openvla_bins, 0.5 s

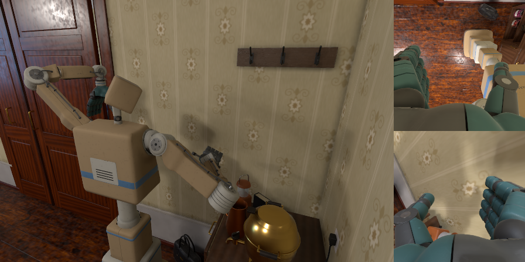R 84 208 1445, 7 15 99, 47 -88 10, 112, tips 0 -73 181, 43 65 183, 14 65 183, -14 65 183, -43 65 183. L -602 -118 1409, 0 94 33, 93 12 -34, 156, tips 0 97 180, 43 -93 183, 14 -93 183, -14 -93 183, -43 -93 183. Camera 1791, 0 -94 -33

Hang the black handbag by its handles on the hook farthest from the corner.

94 175 145 137 148 150 129 128 139 128 128 119 128 128 119 128 128 119 128 128 119 128 127 128 128 128 128 128 255 128 128 128 128 128 128 128 128 128 128 128 128 128 128 128
